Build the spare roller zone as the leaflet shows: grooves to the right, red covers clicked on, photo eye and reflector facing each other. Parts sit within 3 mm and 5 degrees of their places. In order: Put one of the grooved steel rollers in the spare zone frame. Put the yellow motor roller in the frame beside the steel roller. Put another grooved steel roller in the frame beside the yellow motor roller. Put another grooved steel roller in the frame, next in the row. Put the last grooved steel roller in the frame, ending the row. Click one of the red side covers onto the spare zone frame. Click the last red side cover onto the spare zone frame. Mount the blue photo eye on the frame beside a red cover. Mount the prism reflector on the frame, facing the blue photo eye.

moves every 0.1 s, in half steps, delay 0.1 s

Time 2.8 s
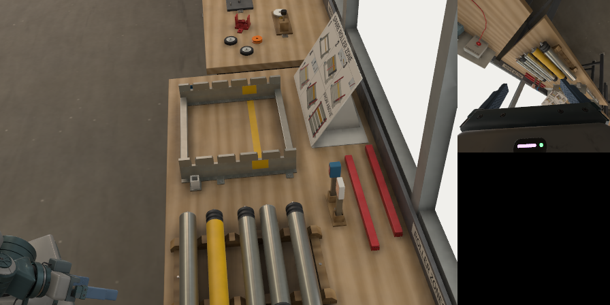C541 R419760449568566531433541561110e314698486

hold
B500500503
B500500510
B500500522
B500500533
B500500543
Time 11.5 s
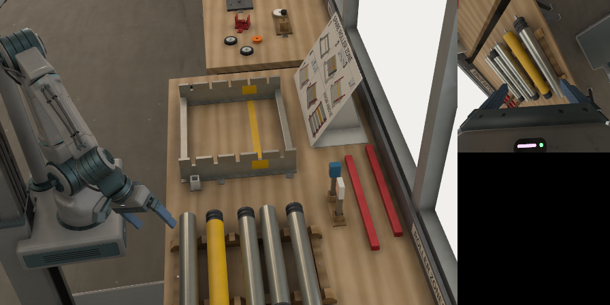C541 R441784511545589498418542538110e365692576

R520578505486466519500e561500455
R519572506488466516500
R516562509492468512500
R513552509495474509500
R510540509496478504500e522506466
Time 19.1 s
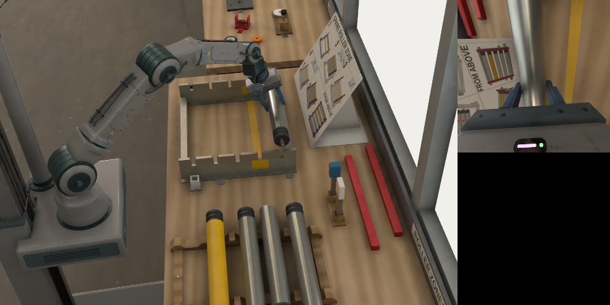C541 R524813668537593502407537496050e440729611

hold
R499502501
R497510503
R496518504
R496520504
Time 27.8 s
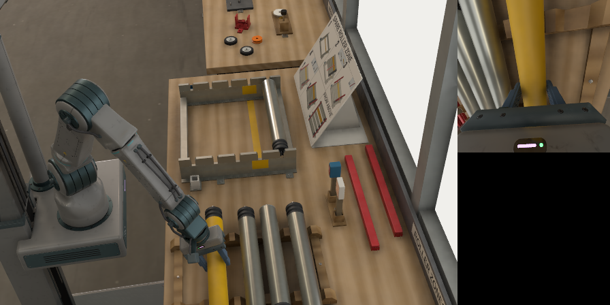C541 R475828516531595502405531495050e405703537

R508402536493484499500
R512428562487466496500
R515458583483450495500
R518480597481444497500
R520482601481444497500
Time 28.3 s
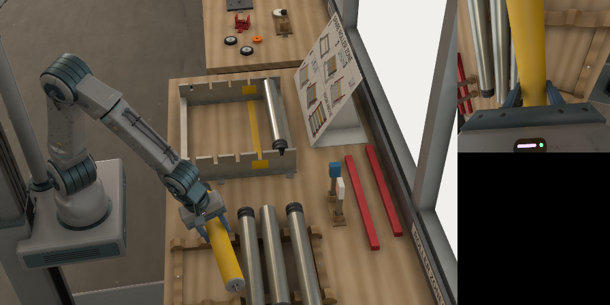C541 R477810529531595502410530469050e396696552

R517484604481444497500
R517484604481444497500
R519486602483444498500
R519484602483444498500
R519484602481444497500
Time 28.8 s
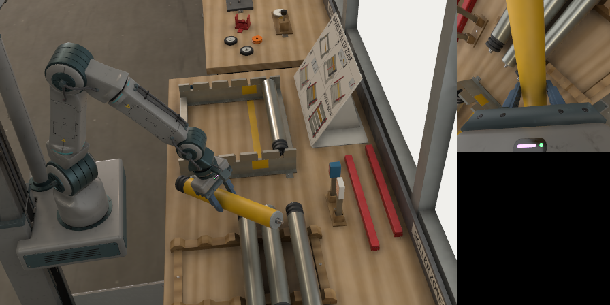C541 R483808557532595501442521421050e397695560

R517484604481444497500
R517486604481444497500
R519486602481446497500
R519486602481446497500e535512512
R519484602481444497500e538512512
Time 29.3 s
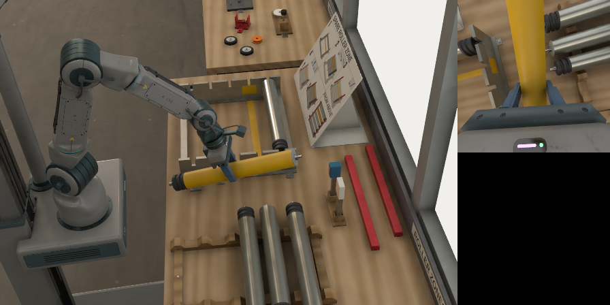C541 R489807586533594502493504400050e403696566

R518484600483444495500e538514520
R516484602483446495500e540518525
R516484602480446495500e544522526
R519482602480444495500e547524528
R519482602483444495500e549526533
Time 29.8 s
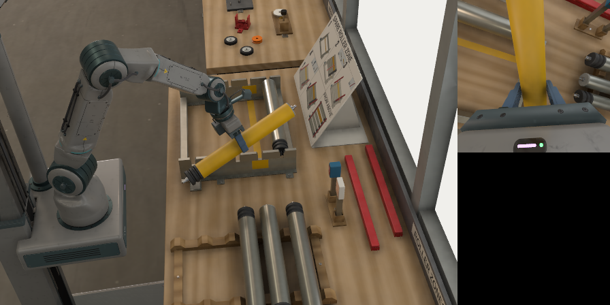C541 R494806614533594501546485413050e416701570

R517484604483446495500e549530535
R516484602483446495500e550534540
R517484601483444495500e548536543
R517482601483444495500
R517484601483446495500
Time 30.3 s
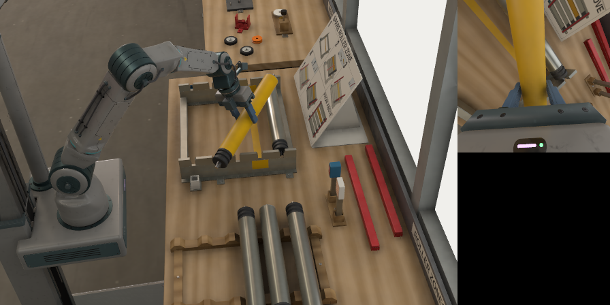C541 R500804642534594501584470455050e431710580

R517492593481446497500
R515506580483450495500
R509528559490468496500
R504542538497486497500
R501536517
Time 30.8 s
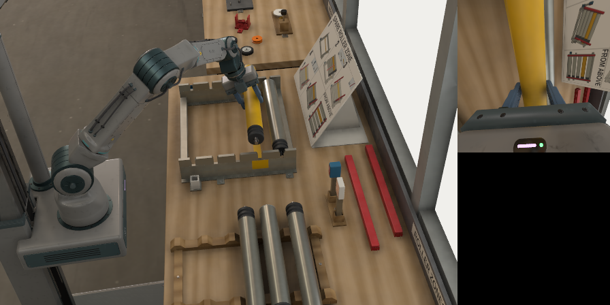C541 R505808666536593501593464504050e442723593

R500518503
R498502496
R497494497
hold
hold
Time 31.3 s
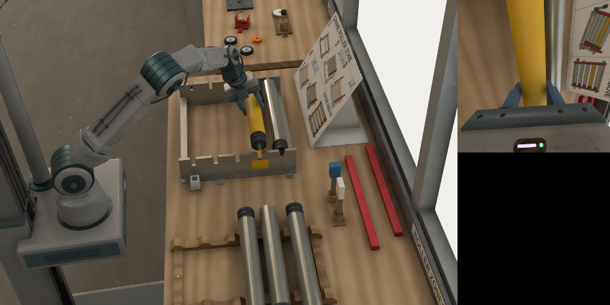C541 R505816668536593502593464505050e444727596

hold
hold
hold
R496486496
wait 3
R499496501
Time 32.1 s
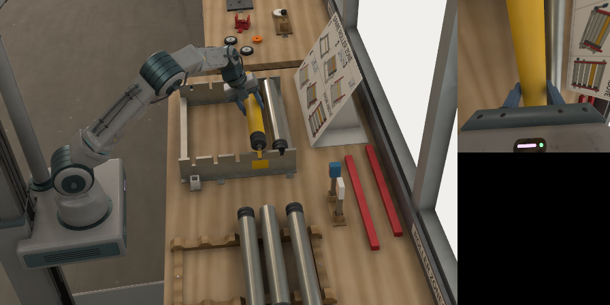C541 R505816668536593502593464505050e444726596

R499506501
R499514501
R497514500
R496514499
R497514497
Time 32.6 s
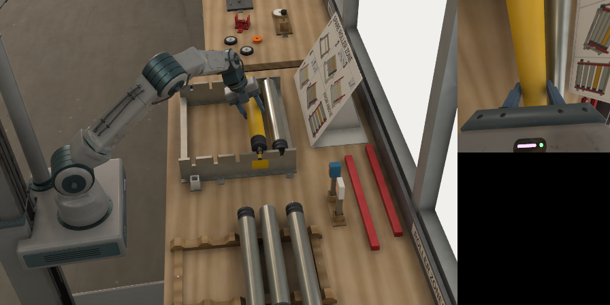C541 R506820669536593502593464505050e445728598

R497514497e511514502
R497510497e511512499
Re503504503
hold
hold
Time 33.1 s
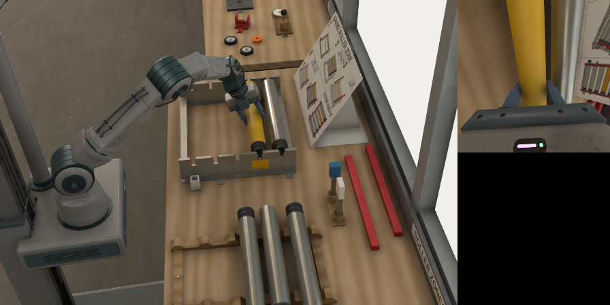C541 R506827668536593502593464504050e448731598

R497498500500500500510
hold
R497500497
R496492499
R489476498
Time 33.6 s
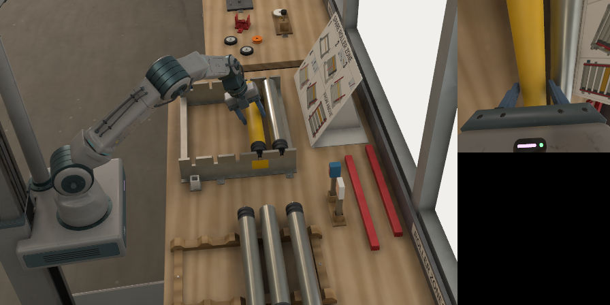C541 R505826669536593502593464505060e448731598

R478450494
R472430489500502500500
R471430472504514501500
R473446449510528501500
R483470423516542501500
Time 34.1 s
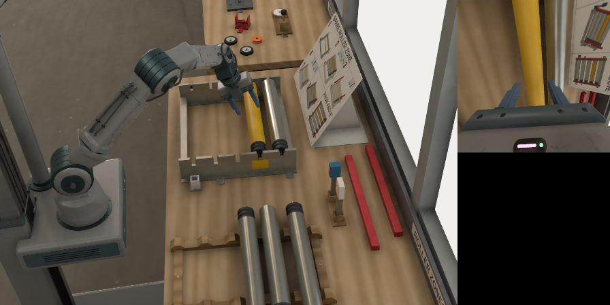C541 R500812666536593502593464500060e441722594

R489488407521552500500
R494498398523556502500
R494500396523558502500
R494502396523558502500
R492502394523558502500e455468457
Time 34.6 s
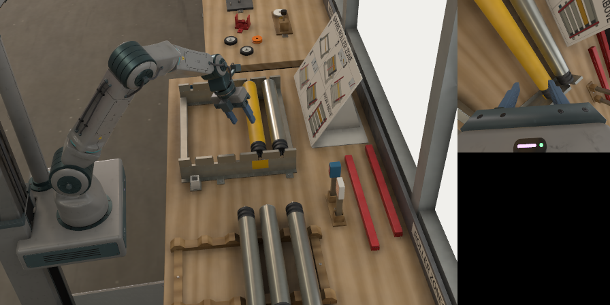C541 R497808641537593502581469451060e428708581

R494502396523558502500e455472460
R494502396523558502500e457476467
R493502397523558502500e456478471
R494502396523558502500e459480474
R494500396521558500500e463484475
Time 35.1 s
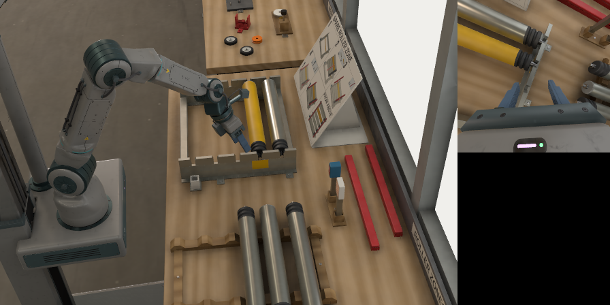C541 R495809612537593503542486410060e415700571

R494500396521558500500
R491502396523558502500
R491502396523558502500
R494502396524556500500
R495502397524556500500
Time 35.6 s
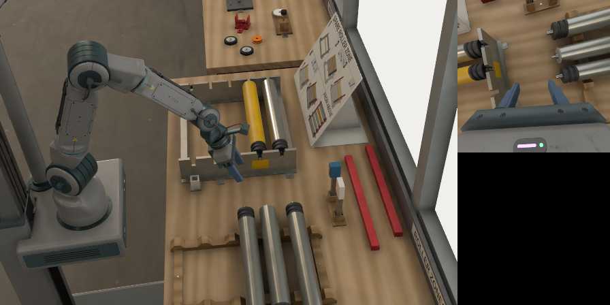C541 R492809583538592502487507401060e406697564

R494502396523558502500
R493502397523558502500
R493502397524556500500
R494502396524556500500
R494502396523558502500e493508456
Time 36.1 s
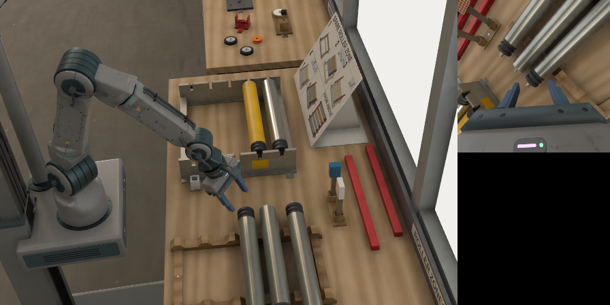C541 R491810555539592503439528426060e402697555

R495500397523558502500e495510455
R494500396524556500500e496510459
R496504400524556500500e501512460
R501516415520548502500
R508528434516538501500
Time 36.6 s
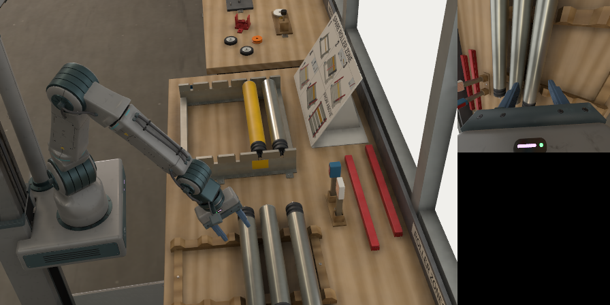C541 R489810526540592503411539476060e401700544

R511530464508522500500
R509524487
R507514498
R503508500
hold
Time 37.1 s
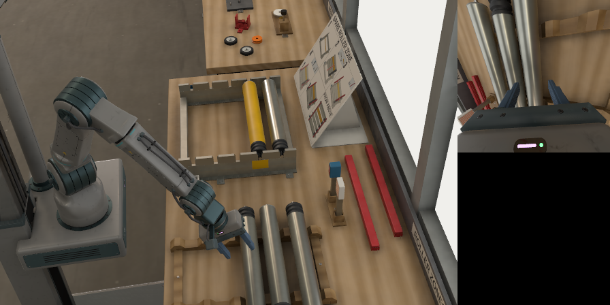C541 R491817517540592502409540496060e406704537

hold
hold
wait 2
R501502501
hold
hold
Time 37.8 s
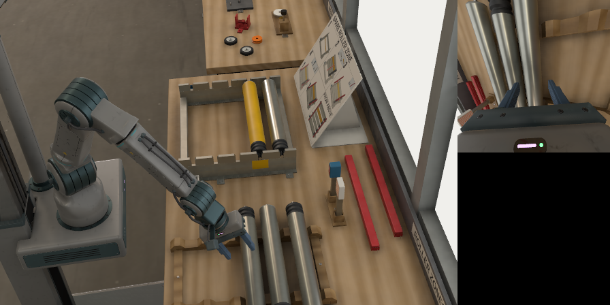C541 R491818517540592502409540496060e406704537

hold
R504510501
R510524501
R517538502
R520544502
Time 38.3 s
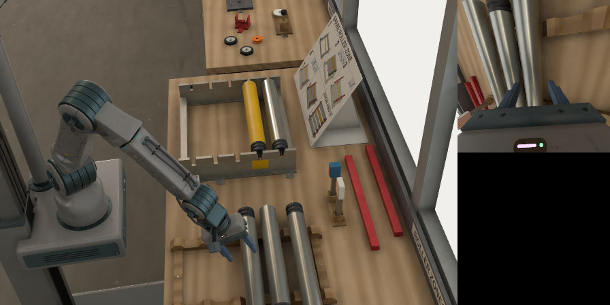C541 R492820517540592502409540495060e408705536

R521544500
R518538500
R513532501
R510524501
R506512500
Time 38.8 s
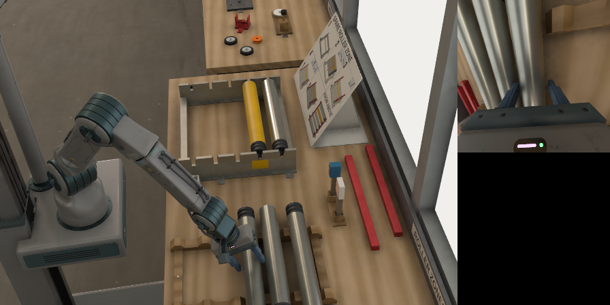C541 R497832517540592502408540496060e417712531

hold
R500502500
R500500500500500500460
R500500500500500500460
R500500500499500501460
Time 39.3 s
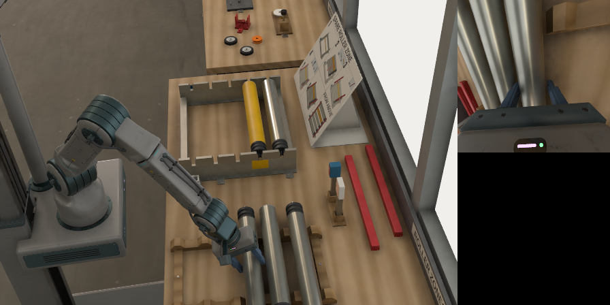C541 R498833517540591502409541496049e418713531

R499502501500500503490
R500502500501500501490
R500502500500500500490
hold
hold
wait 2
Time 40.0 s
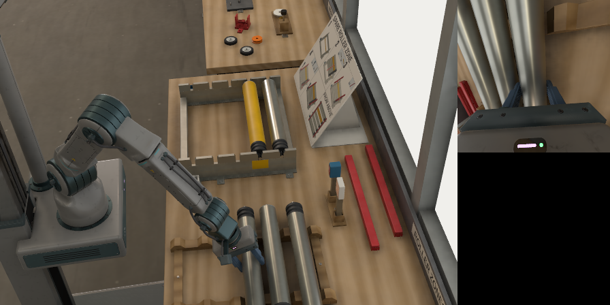C541 R498833517540592502408540496050e418713531

R500490500
R500472500
R500438500
R497414503499498499500
R497404519496492499500
R498414538493482499500
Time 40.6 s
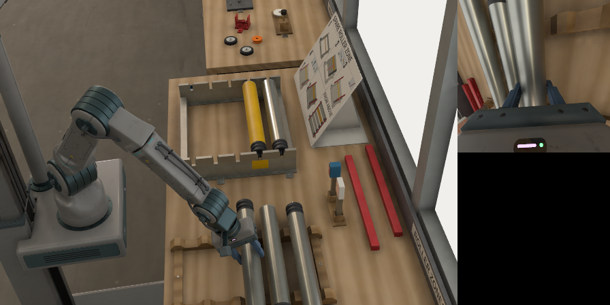C541 R498822517539592502408539495050e413708536

R497442564486466498500
R492468584480452498500
R491482597477444498500
R493486601477444498500e489486533
R492488602479444500500
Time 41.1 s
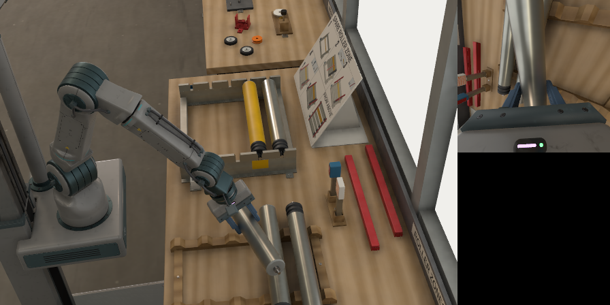C541 R497809533539592502415537463050e406700548

R490488601479444500500
R490488604477444498500
R490488604477446498500
R492488602479446500500
R492488602479444500500
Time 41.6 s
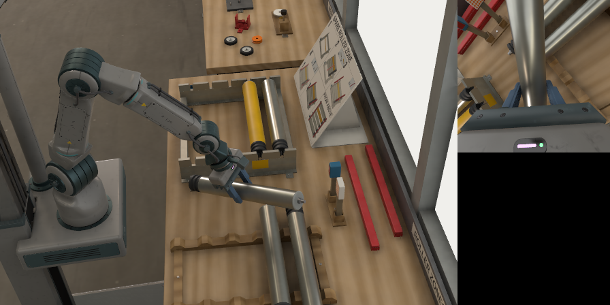C541 R495807564538592502454521414050e404697558

R492488602477444498500
R492486602477444498500
R492486602477444498500
R493488601479446500500
R492488602480446498500e522508517
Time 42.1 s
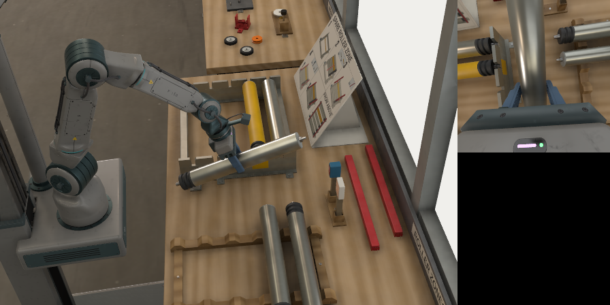C541 R493805593537593502507500400050e406696567

R492488602480444498500e526510515
R492488602480444498500e530514521
R493488604480444498500
R492486602479444497500
R492486602479444497500
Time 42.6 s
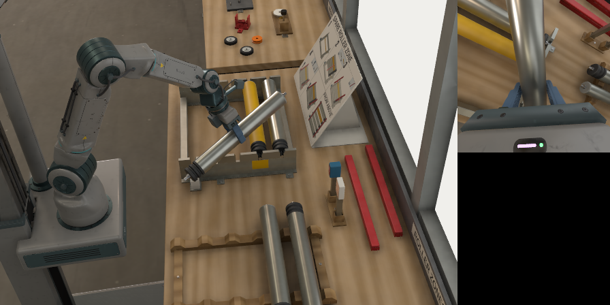C541 R491803621536593503557480420050e414700572

R492488602480444498500
R492488602480444498500
R492490600480444498500
R491494597480444498500
R495508584482446500500
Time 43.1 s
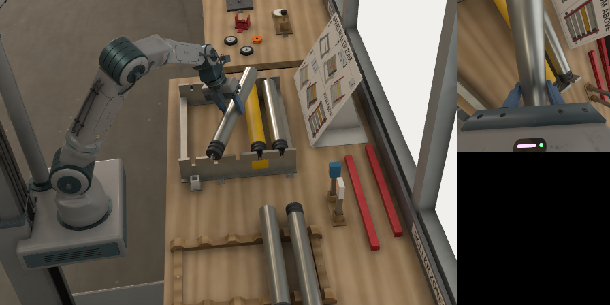C541 R490801647536593502587468462050e425707582

R494522570483452498500e546542538
R494544551490472499500e540540536
R496558534
R497548516
R497526503501500499500
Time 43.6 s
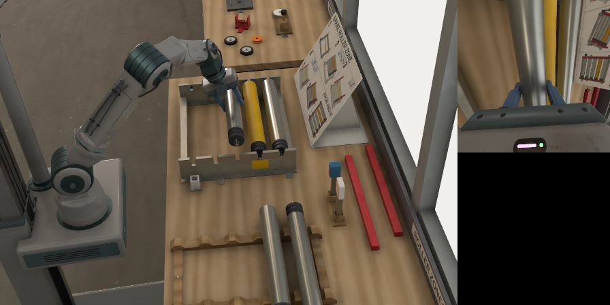C541 R488811667535594502594465504050e437718593

R497510497
R499502499
R499498499
R499494499500500500500
hold
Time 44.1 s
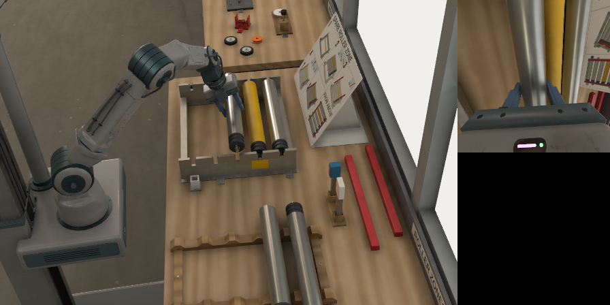C541 R488816668535594502594465504050e438719595

hold
R497504500
R497514500
R497520500
R497520500
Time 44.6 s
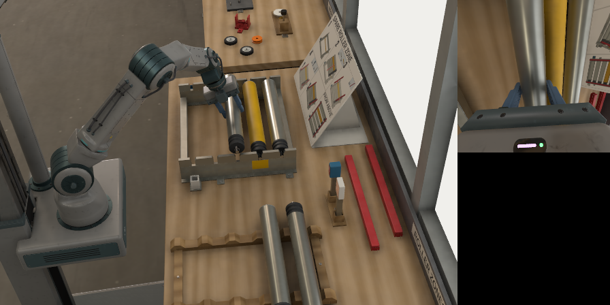C541 R488818668535594502594465504050e439720595

R497522497
R499522499
R499518499
R499512499
R499504499
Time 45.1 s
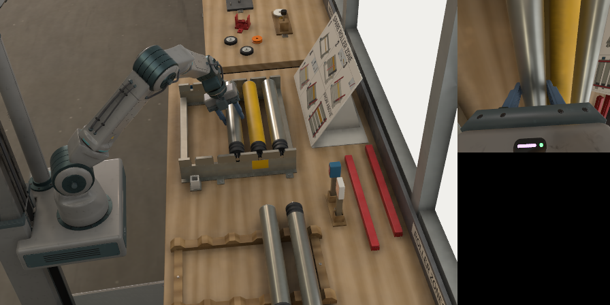C541 R488826668535594502594465504050e440723597

hold
hold
R499500499500498500510
hold
R499500499499500501500
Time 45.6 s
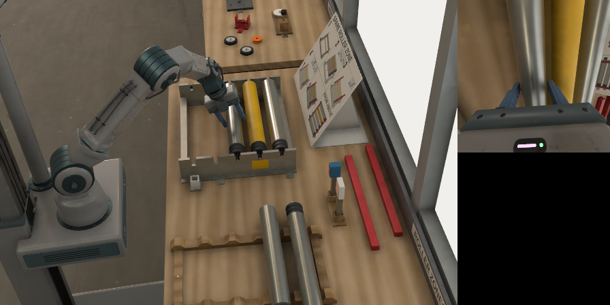C541 R488827668535594502593465505060e441723598

hold
R497496500500500500500
R493484499
R486462498
R477438496
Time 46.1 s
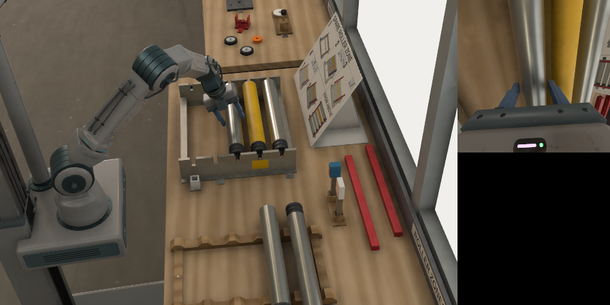C541 R487825668535594502594465505060e440722598

R477426474500500500503
R485430439e460450440
R497452407e462452426
R511480389e463462427
R519498383e466470433
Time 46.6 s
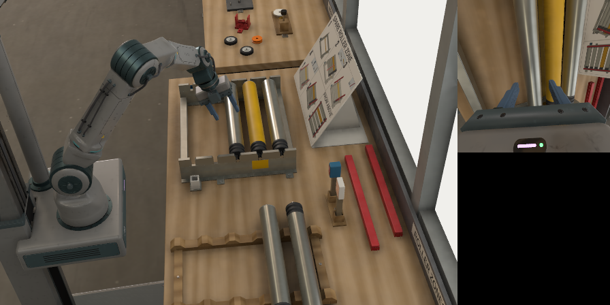C541 R483808653535594502593465505063e430710585

R521502380e467474435
R521502380e465478440
R520502381e467482444
R519502383e469484445
R520502381e470488446
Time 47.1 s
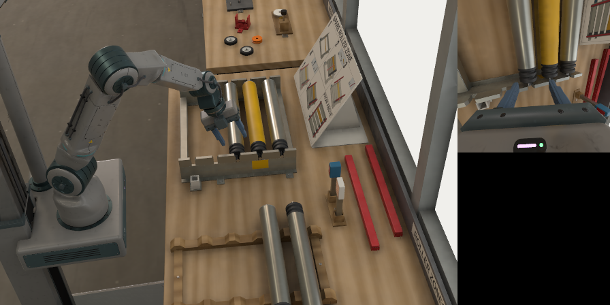C541 R489809620535594502593465505063e420703568

R520502381e473494446
R522500383
R520500381
R520502381
R520502381
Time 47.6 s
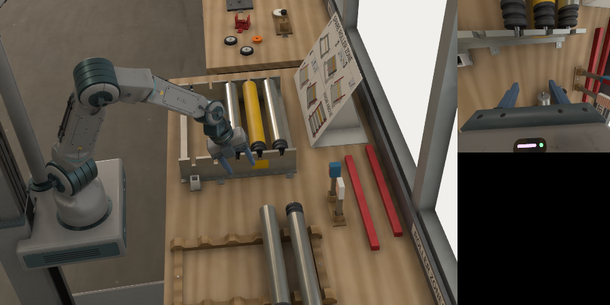C541 R494809590535594502593465505063e413701553

R522502383
R520502384e489520431
R519502383
R521502380
R522502383
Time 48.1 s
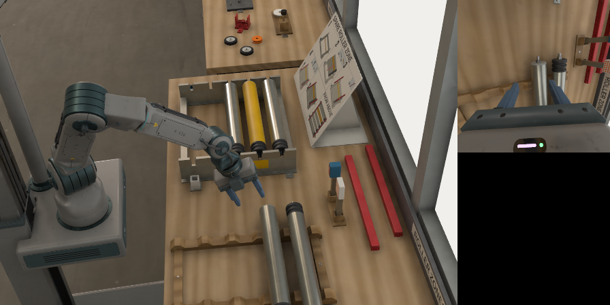C541 R500810554535594502593465505063e408706535

R522502383
R520502381
R521510395
R524524416499500501500
R521532446
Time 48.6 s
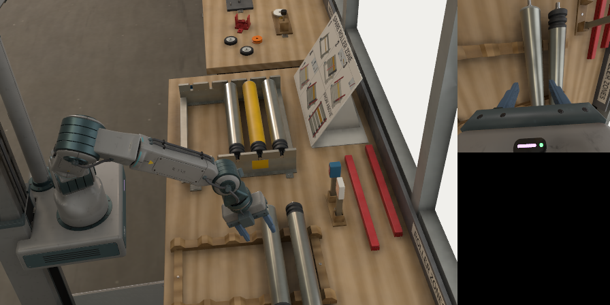C541 R505811526535594502593465505063e406715518

R516528476500500500500
R508518494
R504510501
R501504501
hold
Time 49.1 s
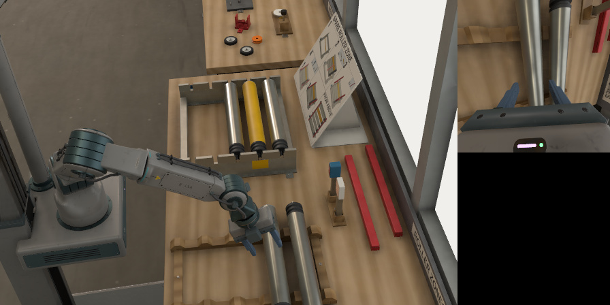C541 R508817518535594502594465505063e410721513

hold
R504510498
R510522498
R517536496500500497500e519522488
R518544498
R515546498
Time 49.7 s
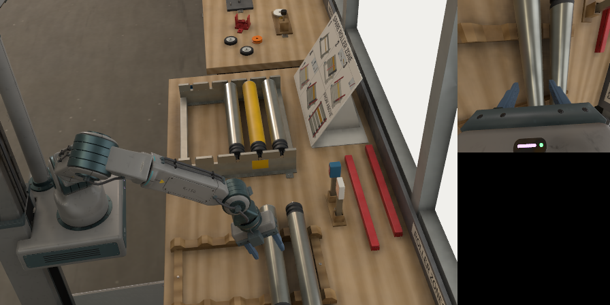C541 R510822518535594502593465505063e413724512

R516540501500502500500
R511532499
R508524500
R506514500
hold
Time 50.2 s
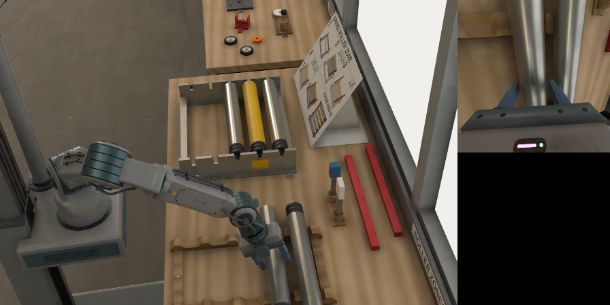C541 R514832517536593502593464504063e419729511

hold
R500498500500500500460
R500500500500500500460
R500500500500500500460
R500500500500500500490
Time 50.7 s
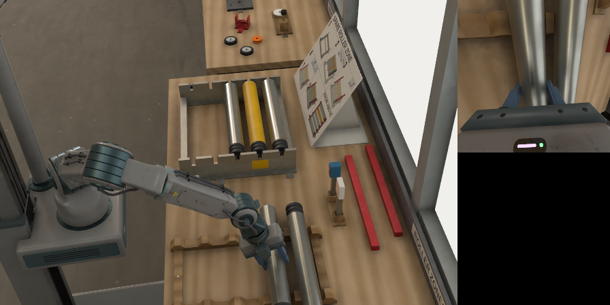C541 R514833517536593502593464504050e420730511

R500500500500500500490
R500500500500500500490
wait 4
R500486500
R500468500
R501436501
R496408507
R489400533
R480414565
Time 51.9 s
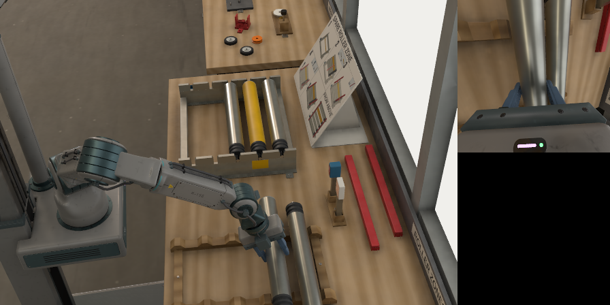C541 R514821518535594502593465504050e415725512

R472448598e480450549
R465478614
R463492620
R463494620
R461494618
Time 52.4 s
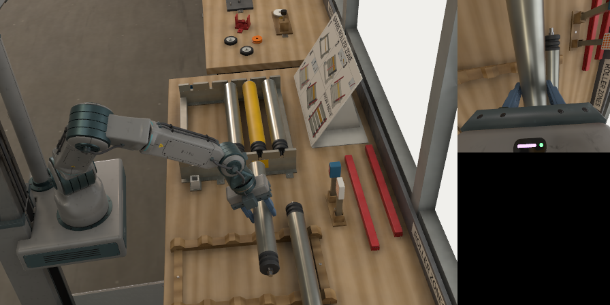C541 R507810544536593501593464504050e411711527

R461494618499498501500
R461494618
R463494620
R464494618
R464494618501498501500e509490553
